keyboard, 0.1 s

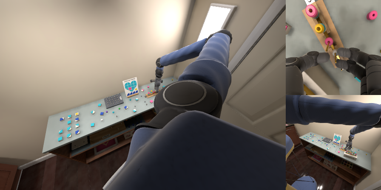R 161 826 809, 0 100 0, 7 0 100, 13, tips 0 -19 159, 15 17 160, -15 15 160. Base. Head -58 48. Camera 878, 0 75 66, 100 0 0

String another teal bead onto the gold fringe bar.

> a11 r17 s7 q2 z11
